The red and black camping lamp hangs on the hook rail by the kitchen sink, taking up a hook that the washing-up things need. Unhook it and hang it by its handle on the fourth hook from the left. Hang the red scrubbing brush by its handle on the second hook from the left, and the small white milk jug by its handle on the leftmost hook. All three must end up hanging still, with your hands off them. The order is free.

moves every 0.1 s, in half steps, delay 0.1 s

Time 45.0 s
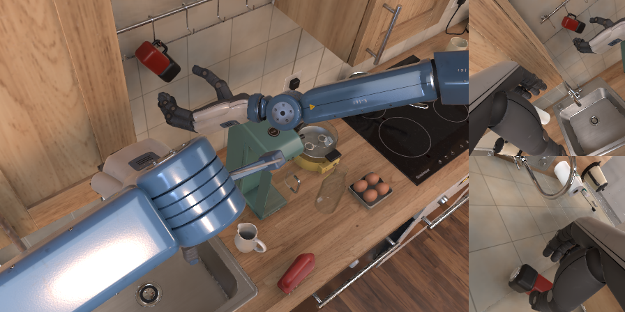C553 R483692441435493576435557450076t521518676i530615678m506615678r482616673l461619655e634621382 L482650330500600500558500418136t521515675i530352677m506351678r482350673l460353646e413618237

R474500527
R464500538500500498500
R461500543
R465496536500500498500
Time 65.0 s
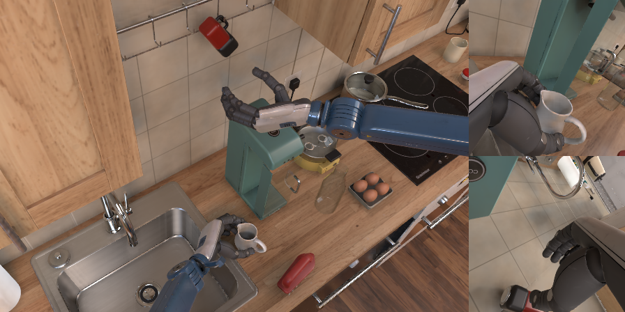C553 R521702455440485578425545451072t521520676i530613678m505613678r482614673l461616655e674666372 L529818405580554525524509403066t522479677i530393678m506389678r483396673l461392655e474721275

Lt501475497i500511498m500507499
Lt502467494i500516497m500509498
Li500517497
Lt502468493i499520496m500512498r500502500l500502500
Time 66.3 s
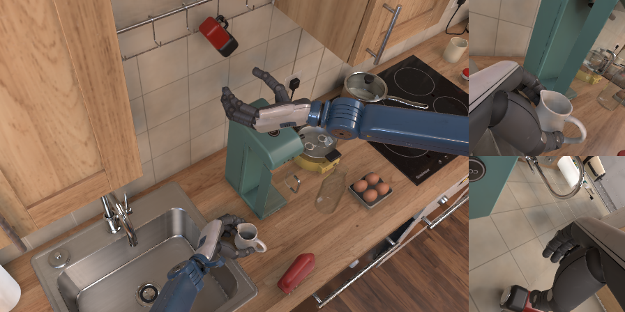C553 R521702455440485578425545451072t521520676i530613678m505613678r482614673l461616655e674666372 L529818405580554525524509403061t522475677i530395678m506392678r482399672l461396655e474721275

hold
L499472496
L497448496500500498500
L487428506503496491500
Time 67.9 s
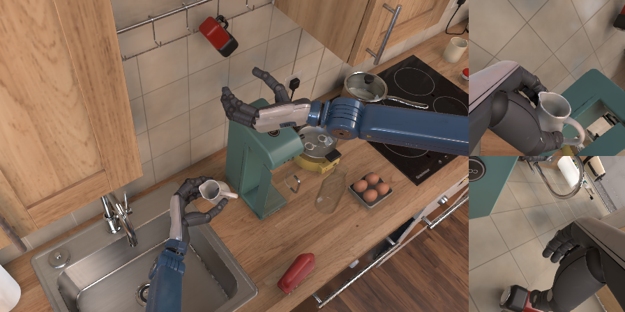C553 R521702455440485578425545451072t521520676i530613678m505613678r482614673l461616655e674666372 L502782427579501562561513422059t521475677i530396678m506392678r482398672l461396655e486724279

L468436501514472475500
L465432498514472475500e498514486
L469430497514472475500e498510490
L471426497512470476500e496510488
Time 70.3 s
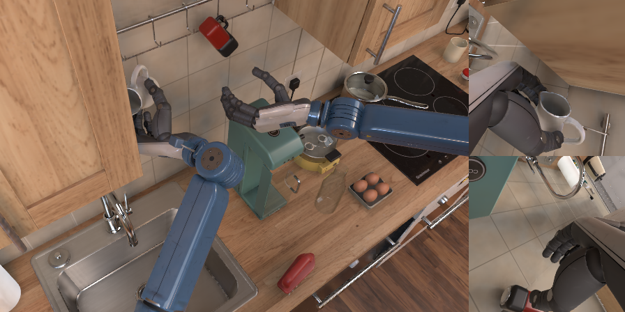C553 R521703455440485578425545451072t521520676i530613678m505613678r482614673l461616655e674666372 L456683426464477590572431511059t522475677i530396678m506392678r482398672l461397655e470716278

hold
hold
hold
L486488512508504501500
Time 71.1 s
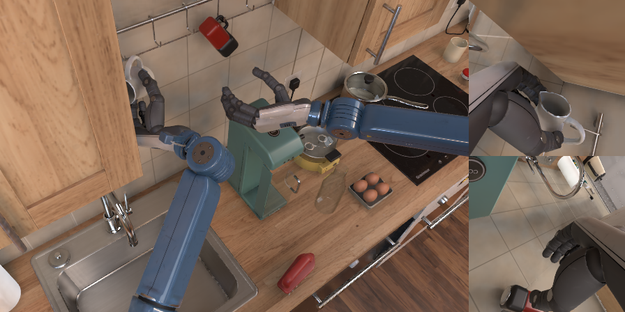C553 R521703455440485578425545451072t521520676i530613678m505613678r482614673l461616655e674666372 L453680431467470589572431504059t522475677i530396678m506392678r482398672l461397655e469713279

L472496529e492456528
L479506520e497466521
L487514508e504484513
L494524499e509498507
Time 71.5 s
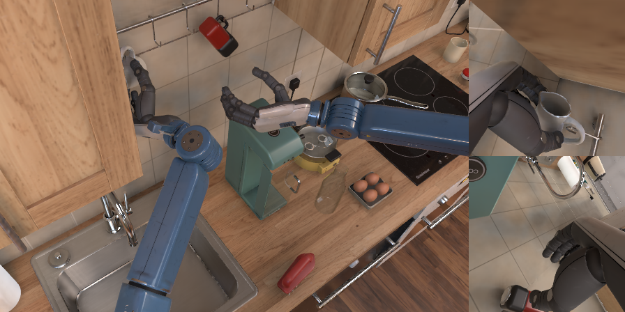C553 R521702455440485578425545451072t521520676i530613678m505613678r482614673l461616655e675666372 L447681439467469589572431503059t522475677i530396678m506392678r482398672l461397655e467706283

L497524494e509502505
L497514494
hold
hold
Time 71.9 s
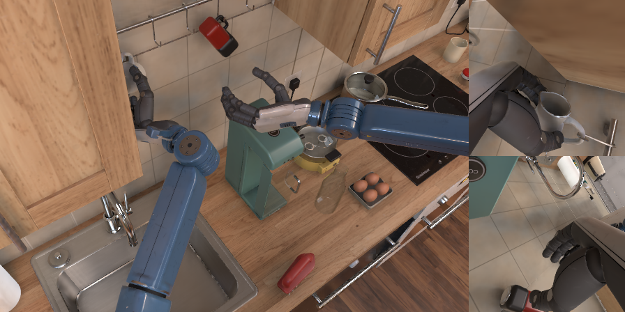C553 R521702455440485578425545451072t521520676i530613678m505613678r482614673l461616655e675666372 L446685439468469589572431503059t522475677i530396678m506392678r482398672l461397655e467708282

hold
L501498496t500484498i499509499m500506499r501502500
Lt499500500i500501500m500501500r500500501
Lt500501500i500499500m500499500r500499500l500499500
hold
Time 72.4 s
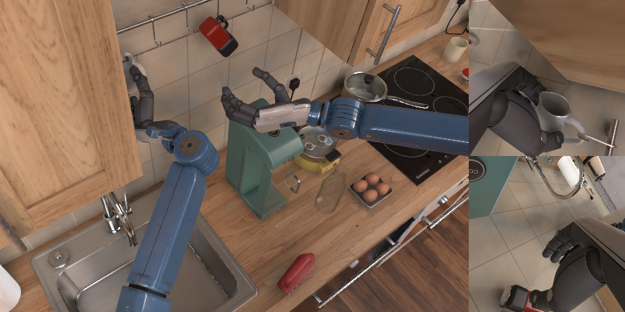C553 R521702455440485578425545451072t521520676i530613678m505613678r482614673l461616655e674666372 L447686439468469589572431503061t522476677i530396678m506392678r482398673l461397655e467708282

Lt500499500i500499500m500499500r500498499l500498500
Lt500500499i500499500m500499500r500498500l500498500
Lt500504500i500495500m500495500r500495500l500494500
Lt499507500i500490500m500492500r500488500l500488500
Lt499510500i500488500m500490500r500486500l500484500
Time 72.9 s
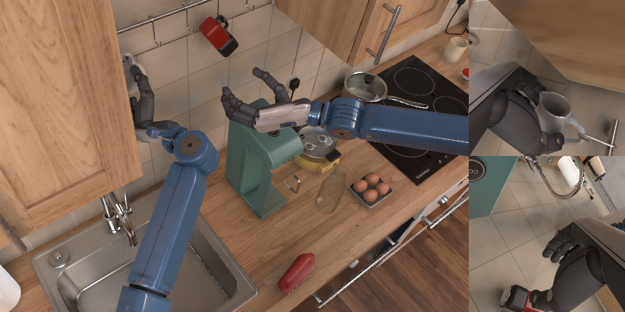C553 R521702455440485578425545451072t521520676i530613678m505613678r482614673l461616655e674666372 L447686439467469590572431503066t522478676i530393678m506389678r482395672l461393655e468708282

L499496494t499507500r500488500l500489500
Lt500503500m500497500
Lm500500499l500498500
Lt500499500m500501500
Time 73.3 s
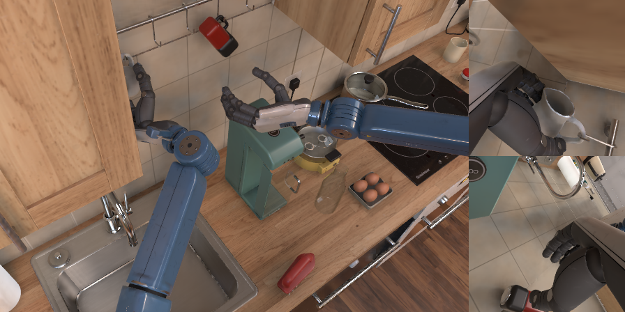C553 R521702455440485578425545451072t521520676i530613678m505613678r482614673l461616655e674666372 L446686439467470590572431503085t521487677i530381678m506380678r482380673l461378655e467708282

Lm500501500
hold
hold
hold
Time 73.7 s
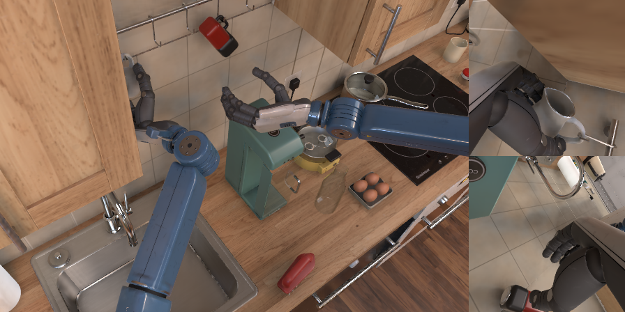C553 R521702455440485578425545451072t521520676i530613678m505613678r482614673l461616655e674666372 L446686439467469590572431503084t521487677i530381678m506381678r482380672l460377655e467708282

hold
hold
hold
hold
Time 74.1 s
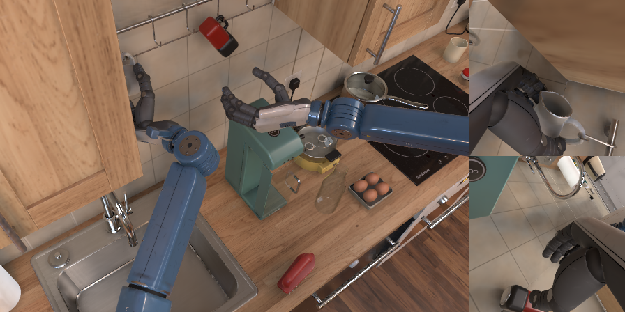C553 R521702455440485578425545451072t521520676i530613678m505613678r482614673l461616655e674666372 L446686439467469590572431503084t521487677i530381678m506381678r482380672l460377655e467708282

hold
hold
hold
hold
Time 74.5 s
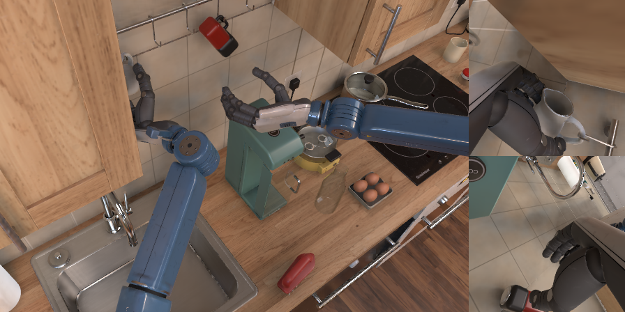C553 R521702455440485578425545451072t521520676i530613678m505613678r482614673l461616655e674666372 L446686439467469590572431503084t521487677i530381678m506381678r482380672l460377655e467708282

hold
hold
hold
hold
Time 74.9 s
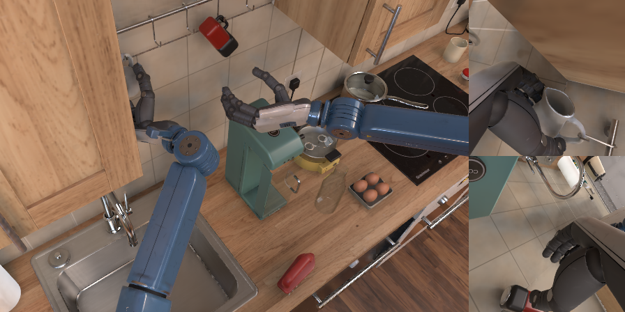C553 R521702455440485578425545451072t521520676i530613678m505613678r482614673l461616655e674666372 L446686439467469590572431503084t521487677i530381678m506381678r482380672l460377655e467708282

hold
hold
hold
hold
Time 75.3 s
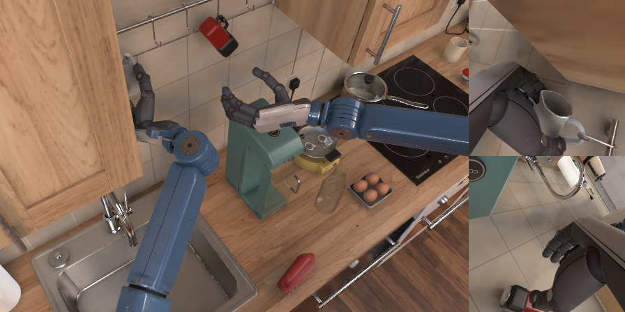C553 R521702455440485578425545451072t521520676i530613678m505613678r482614673l461616655e674666372 L446686439467469590572431503084t521487677i530381678m506381678r482380672l460377655e467708282

hold
hold
hold
hold
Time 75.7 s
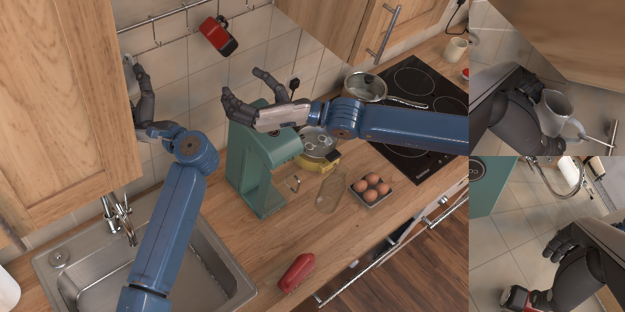C553 R521702455440485578425545451072t521520676i530613678m505613678r482614673l461616655e674666372 L446686439467469590572431503084t521487677i530381678m506381678r482380672l460377655e467708282

hold
hold
hold
hold
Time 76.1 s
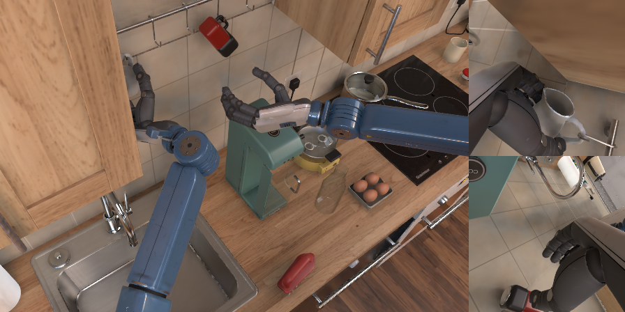C553 R521702455440485578425545451072t521520676i530613678m505613678r482614673l461616655e674666372 L446686439467469590572431503084t521487677i530381678m506381678r482380672l460377655e467708282

hold
hold
hold
hold
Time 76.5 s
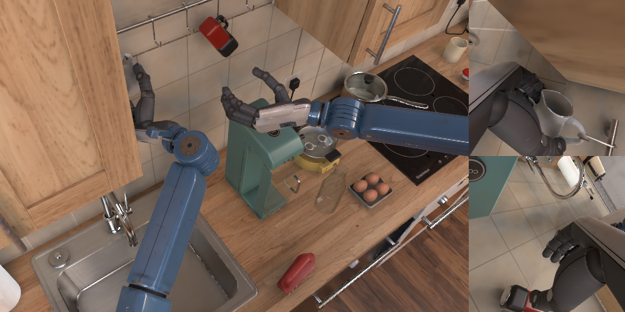C553 R521702455440485578425545451072t521520676i530613678m505613678r482614673l461616655e674666372 L446686439467469590572431503084t521487677i530381678m506381678r482380672l460377655e467708282

hold
hold
hold
hold
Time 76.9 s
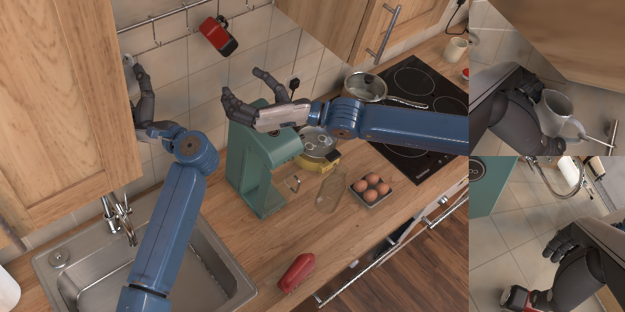C553 R521702455440485578425545451072t521520676i530613678m505613678r482614673l461616655e674666372 L446686439467469590572431503084t521487677i530381678m506381678r482380672l460377655e467708282

R507506479493502505500t500502500i500499500m500499500r500499500 L508504476500496500500
R518514465486502511500t500505500i500495500m500495500r500495500l500497500 L517510457500492500500
R529520453480504513500t500508500i500492500m500492500r500492500l500493500 L524514447500490500500e511524490
R530520448476504516500t500511500i500489500m500489500r500490500l500490500e526540475 L524510449502490502500e509518490
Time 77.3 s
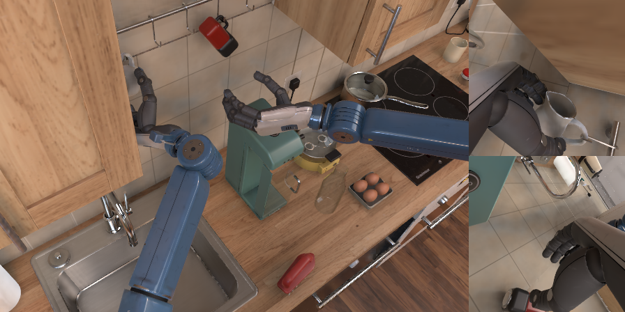C553 R522705452441488580424540449069t521521677i530612678m505612678r482613673l461616655e677669370 L448687435465470589572431505084t521487677i530381678m506381678r482380672l460377655e468711280

R533530440475506518500t500511500i500489500m500489500r500489500l500489500e528530475 L523514443503496506500e498526476
R535534440473506521500t500509500i500494500m500494500r500495500l500491500e530518475 L523516431502502514500e478536453
R536540433469506521500t500502500i500495500m500495500r500495500l500496500e533512476 L516520422502508524500e459540434
R537542431469506521500t500502500r500497500l501497500e532510474 L505520420503514528500e445534422
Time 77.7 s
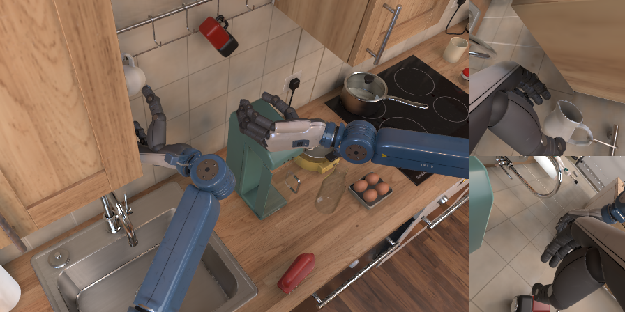C553 R532712441446498584417516447043t521535677i530599678m505599678r482600673l460602655e688676362 L454691421465468588576436507084t521487677i530381678m506381678r482380672l460377655e463720269

R536542433471506521500t500502499i500496499e529512477 L498518429504516526500e445524426
R538548435471508521500t501510498i500494499m500497499e525510478 L497514446504514522500e454514441
R538554435471506521500t500499500i500500499m500499500 L499508468503510516500
R542558436471506521500t500499501i500502501 L502502486
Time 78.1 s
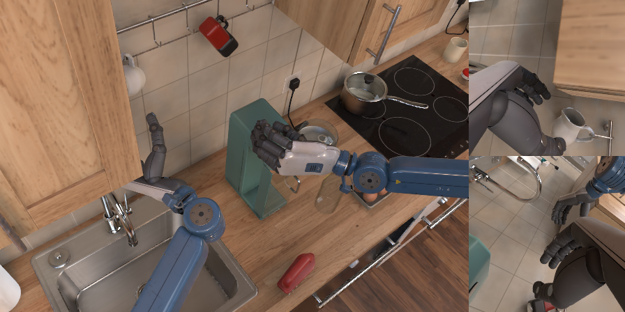C553 R539721429449507586414494449037t522538676i530594678m505597678r482598673l461600655e693676357 L454694409479462590586448498084t521486677i530381678m506381678r482380672l460377655e453724257

R542562436469506521500m500501500
R542564436469506521500
R542564434471506521500
R541566432471506521500
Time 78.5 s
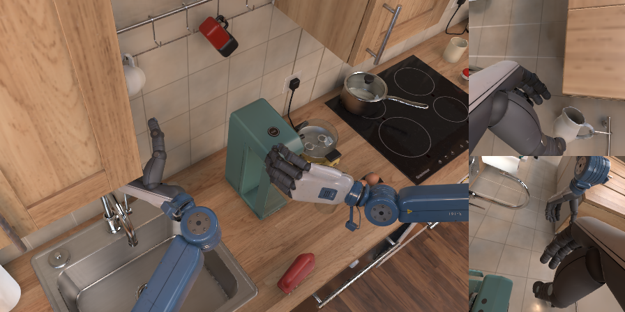C553 R548735416451519585415470458039t521536677i530597679m505596678r482597673l461600655e699677352 L455695408482461590587451496084t521486677i530381678m506381678r482380672l460377655e452724255

R543568432471508519500
R544570434469508519500 L497498494
R544570436469506521500
R546572436469506521500
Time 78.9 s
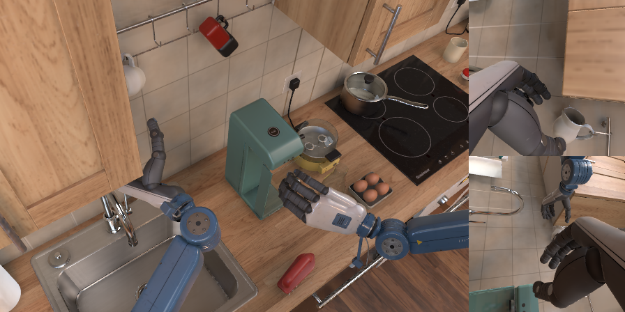C553 R558750402452531582419449471039t521537677i530596679m505597678r482597673l461600655e702679348 L455695408482461590587451496084t521486677i530381678m506381678r482380672l460377655e452724254

R548572437471508519500e498524490
R549574439471508519500
R547572442469506519500
R547572442469506519500
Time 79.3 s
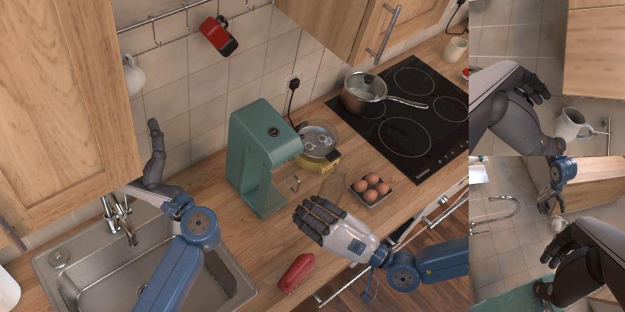C553 R570768388450542576429430491039t521537677i530596679m505597678r482597673l461600655e703685345 L455695408482461590587451496084t521486677i530381678m506381678r482380672l460377655e452724254

R547568443471508521500
R545570444469508521500
R544570450469508519500
R543568454469508519500
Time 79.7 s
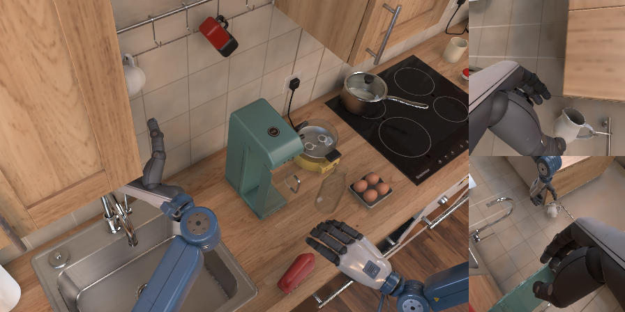C553 R580783377446550568441420512039t521537677i530596679m505597678r482597673l461600655e703692341 L455695408482461590587451496084t521486677i530381678m506381678r482380672l460377655e452724254

R540566459471506519500
R533564466471506519500
R519556481474506516500
R503546493480506511500
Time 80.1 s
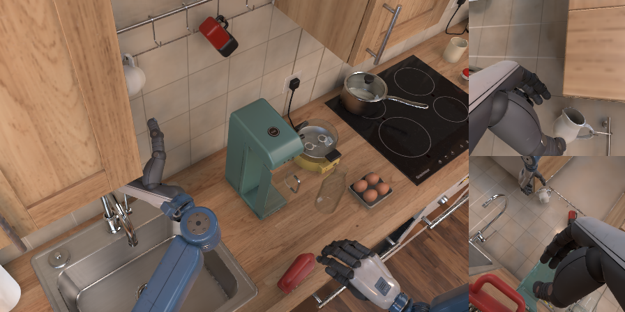C553 R588797369441556559454417532039t521537677i530596679m505597678r482597673l461600655e702700337 L455695408482461590587451496084t521486677i530381678m506381678r482380672l460377655e452724254

R496526499487504506500
R496510499
hold
hold
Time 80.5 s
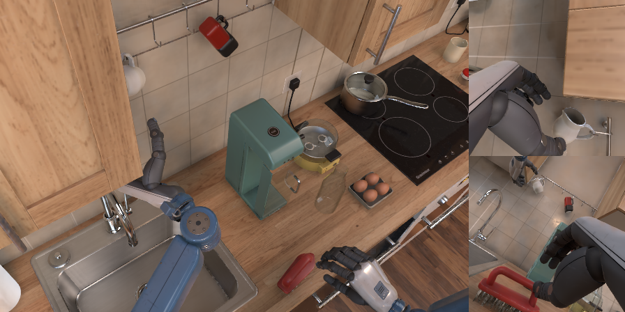C553 R588803369440558555458418540039t521537677i530596679m505597678r482597673l461600655e700703336 L455695408482461590587451497084t521486677i530381678m506381678r482380672l460377655e452724254

R498498498
R489508508
R479520520502500500500e475524508
R470528529
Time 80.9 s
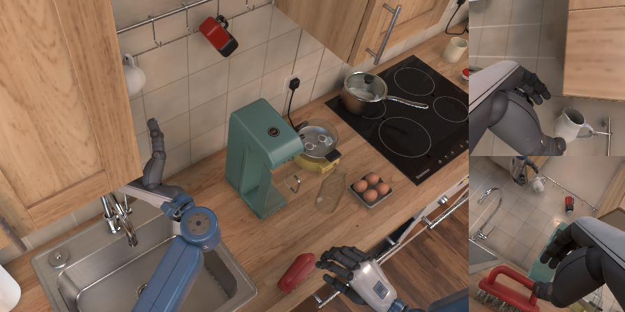C553 R586804370440558556458418540039t521537677i530596679m505597678r482597673l461600655e698705337 L455695408482461590587451497084t521486677i530381678m506381678r482380672l460377655e452724254

R466532530
R470528527
R475524520
R479518518
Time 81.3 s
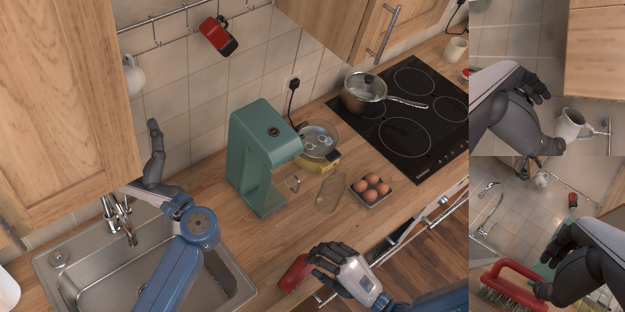C553 R581811377440557556458418539039t521537677i530596679m505597678r482597673l461600655e693710337 L455695408482461590587451497084t521486677i530381678m506381678r482380672l460377655e452724255

R480516515
R485508509
hold
hold
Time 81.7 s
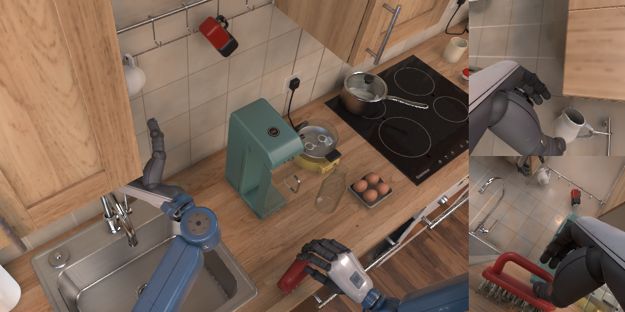C553 R576815380440557556458418539039t521537677i530596679m505597678r482597673l461600655e689714338 L455695408482461590587451497084t521486677i530381678m506381678r482380672l460377655e452724254

hold
hold
hold
R502498498
hold
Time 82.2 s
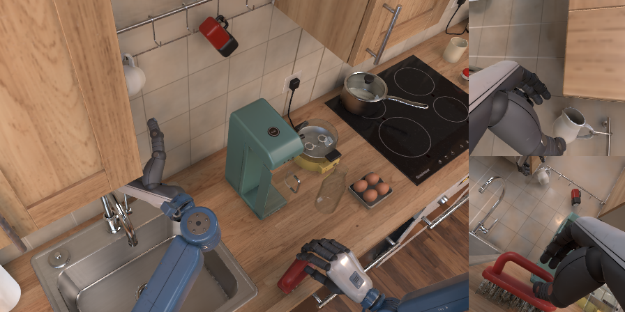C553 R577815380440557556458418539039t521537677i530596679m505597678r482597673l461600655e689714338 L455695408482461590587451497084t521486677i530381678m506381678r482380672l460377655e452724254

R500498498
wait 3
Rt500504500i500494499m500497500r500497500l500497500
Rt500506500i500493499m500495500r500495500l500495500
Rr500495500
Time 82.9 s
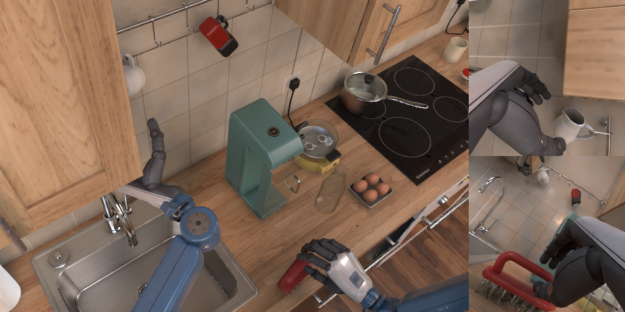C553 R577815380440557556458418539032t522540677i530592678m505594678r482595673l461598655e689714338 L455695408482461590587451497084t521486677i530381678m506381678r482380672l460377655e452724254

Rt500505500i500496500m500495500r500495500l500495500
Rt500504500i500496500m500495500r500495500l500495500
Rt500504500m500495500r500495500l500494500
Rt500505500i500496500m500495500r500495500l500494500
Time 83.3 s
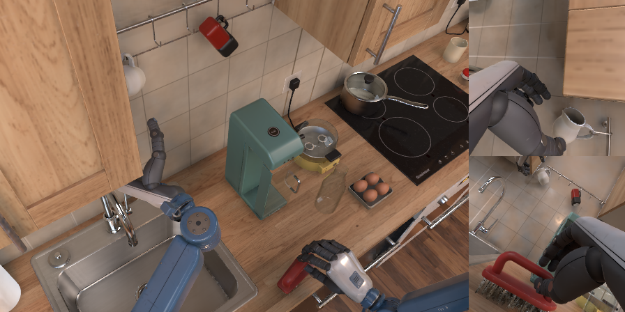C553 R577815380440557556458418539022t522544677i530587678m505588678r482589673l461591655e689714338 L455695408482461590587451497084t521486677i530381678m506381678r482380672l460377655e452724254

Rt500499500i500496500m500495500r500495500l500494500
Ri500496500m500495500r500495500l500494500
Rt500503499i501500500m501500500r500495500
Rt501515496i500495498m500498498
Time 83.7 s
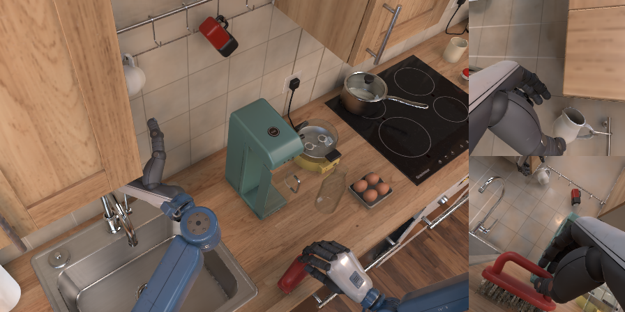C553 R577814380440557556458418539019t522544677i530584678m506584678r482582673l461584655e689714338 L455695408482461590587451496084t521486677i530381678m506381678r482380672l460377655e452724254

Rt502526492i499490496m500496497
Rt503532489i499484494m500492496
Rt503529490
Ri499483494m501490496
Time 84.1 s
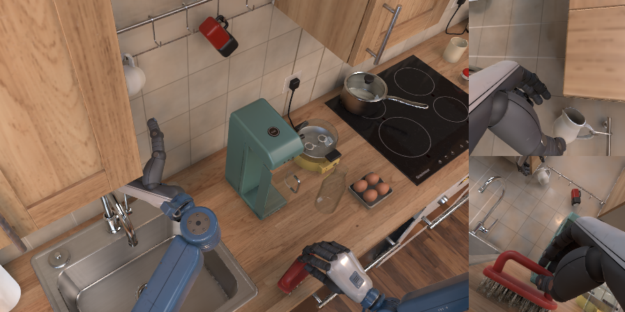C553 R577815380440557556458418539014t522550676i530585678m505585678r482581673l461583655e689714338 L455695408482461590587451497084t521486677i530381678m506381678r482380672l460377655e452724254

hold
hold
R500472498i499482493
R498444498
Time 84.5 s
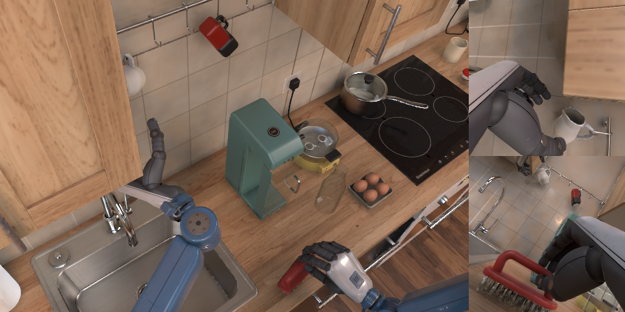C553 R577814380440558556458418539014t522550676i530585678m506585678r482581673l461583655e689714338 L455695408482461590587451497084t521486677i530381678m506381678r482380672l460377655e452724254

R488420502499504504500
R476412504493506509500
R457406509490508514500e505472519
R444406517490510516500
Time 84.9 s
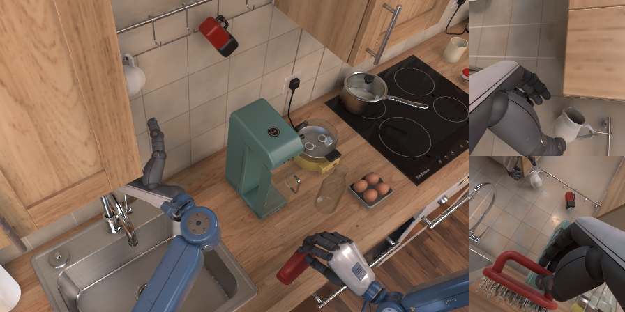C553 R572795382440557556464418545014t522550676i530585678m506585678r482581673l461583655e695705341 L455695408482461590587451496084t521486677i530381678m506381678r482380672l460377655e452724254

R437410521490510516500
R435412523489510518500
R433414525487510520500
R432416528487510520500
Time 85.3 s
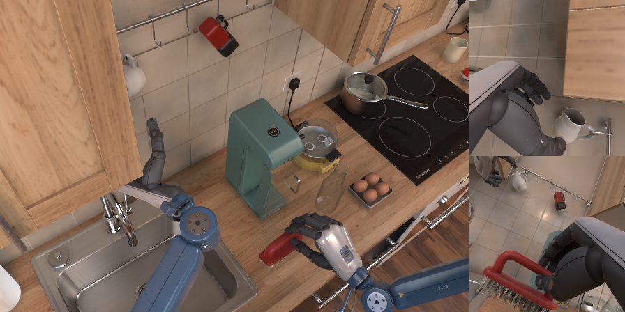C553 R559779387438555556476419553014t522550676i530585678m506585678r482581673l461583655e693704343 L455695408482461590587451497084t521486677i530381678m506381678r482380672l460377655e452724254

R434416529487510520500e469510521
R432416532487508520500e463510522
R433418533487508520500e461514521
R435420535485508521500e459518519
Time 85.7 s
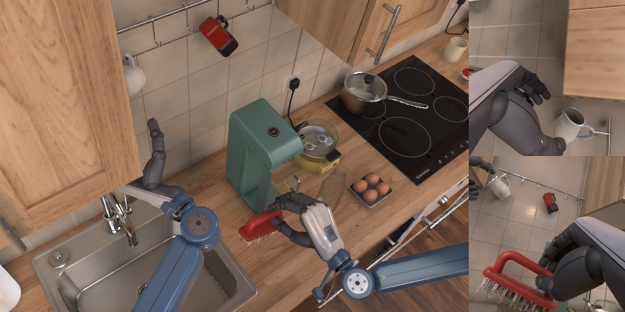C553 R543760396434551555494423564014t522550676i530585678m506586678r482581673l461583655e686706347 L455695408482461590587451497084t521486677i530381678m506381678r482380672l460377655e452724254

R435418535486508523500e455518522
R437416539484508523500e453516522
R439418538484508523500e449516523
R442418542484508525500e447516523
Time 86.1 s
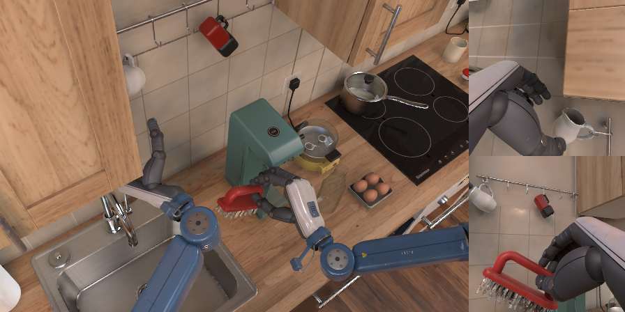C553 R529744405429546553510432573014t522550676i530585678m506586678r482581673l461583655e677709352 L455695408482461590587451497084t521486677i530381678m506381678r482380672l460377655e452724255

R442418544484508527500e445516523
R445418546484506527500e443512524
R447418545482506527500
R447416547482504527500
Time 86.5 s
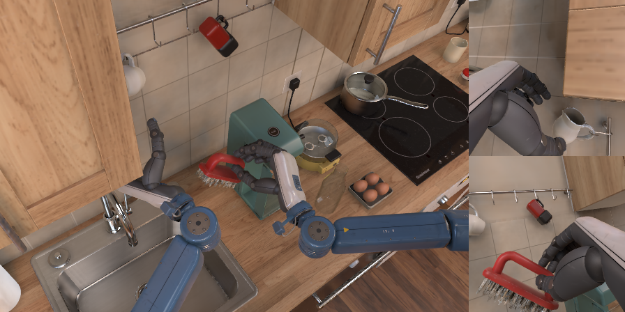C553 R516727416423538551526446580014t521550676i530585678m506586678r482581673l461583655e666711357 L455695408482461590587451497084t521486677i530381678m506381678r482380672l460377655e452724255

R449416547484504527500e439506522
R451416549486504527500e435502525
R451416547486504527500e431504524
R449416545486504527500e428506520
